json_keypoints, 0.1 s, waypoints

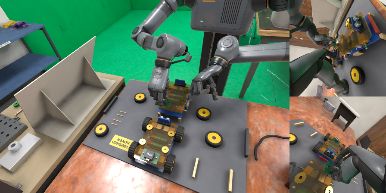R 589 -75 116, 4 1 -100, 100 7 4, 18, tips 16 22 124, 25 67 125, 6 45 64, -13 42 56. L 498 70 105, 50 32 -80, -64 76 -10, 57, tips 17 4 124, 28 -96 125, 6 -44 75, -13 -40 66. Camera 992 161 595, -56 -45 -69, -53 84 -12
{"right": {"points": [584.6, -75.7, 235.7, 570.1, -75.8, 115.1, 607.6, -73.3, 116.4], "thumb": [16.1, 21.7, 123.6], "index": [25.3, 67.0, 124.5], "middle": [5.6, 44.6, 64.0], "ring": [-13.5, 42.2, 56.5]}, "left": {"points": [437.2, 32.3, 201.0, 472.7, 99.7, 100.6, 522.4, 41.0, 108.4], "thumb": [16.5, 3.8, 123.9], "index": [28.1, -96.2, 125.2], "middle": [5.6, -43.9, 74.8], "ring": [-13.1, -40.1, 66.5]}}

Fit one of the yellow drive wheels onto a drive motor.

{"right": {"points": [563.0, -49.7, 222.4, 555.9, -48.6, 102.1, 577.8, -50.2, 102.8], "thumb": [18.6, 35.1, 121.2], "index": [24.4, 53.8, 120.7], "ring": [-13.3, 41.4, 57.0]}, "left": {"points": [441.8, 40.1, 165.5, 479.3, 113.4, 70.0, 531.3, 56.6, 78.2], "thumb": [16.5, 4.2, 123.8], "index": [27.6, -96.4, 125.2], "middle": [5.6, -43.9, 74.1], "ring": [-13.4, -40.2, 65.4]}}
